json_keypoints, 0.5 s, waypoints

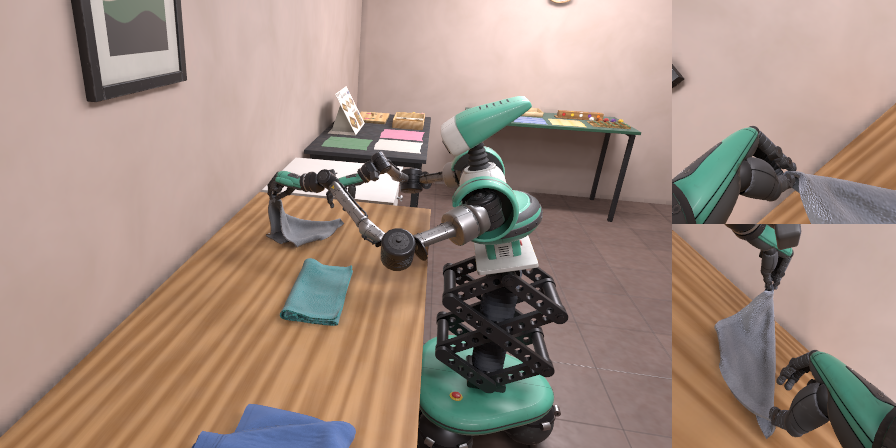R 581 -33 894, 22 4 -97, 96 14 22, 31, tips 15 24 125, 24 70 125, 6 70 125, -10 40 66, -21 39 59. L 770 141 974, 60 -12 -79, -77 16 -61, 0, tips 15 -36 125, 25 -50 125, 2 -47 125, -10 -43 56, -22 -42 51. Base. Camera 261 1647 1540, 18 -90 -39, -98 -21 3
{"right": {"points": [554.2, -37.2, 1011.2, 556.0, -36.6, 888.5, 605.6, -29.2, 900.0], "thumb": [15.2, 23.7, 124.6], "index": [23.6, 69.9, 125.0], "middle": [6.1, 70.2, 124.9], "ring": [-9.9, 39.7, 65.6], "little": [-21.4, 38.8, 59.3]}, "left": {"points": [697.2, 154.8, 1068.4, 761.9, 142.5, 967.5, 777.3, 139.2, 979.8], "thumb": [14.9, -36.4, 125.2], "index": [24.6, -49.6, 125.4], "middle": [2.3, -47.0, 124.6], "ring": [-10.0, -43.3, 55.9], "little": [-21.9, -42.1, 51.1]}, "base": [0.0, 0.0, 0.000]}

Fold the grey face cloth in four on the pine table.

{"right": {"points": [579.0, 22.3, 984.6, 569.3, 22.8, 862.2, 620.2, 26.3, 869.1], "thumb": [15.3, 23.3, 124.7], "index": [23.7, 69.7, 125.1], "middle": [6.1, 70.4, 125.0], "ring": [-10.0, 39.7, 65.7], "little": [-21.2, 38.8, 59.3]}, "left": {"points": [697.4, 154.9, 1068.3, 762.0, 142.5, 967.5, 777.4, 139.2, 979.8], "thumb": [17.6, -60.4, 115.4], "index": [21.0, -39.9, 121.2], "middle": [4.7, -38.6, 119.7], "ring": [-9.8, -43.6, 55.4], "little": [-21.6, -42.0, 51.1]}}
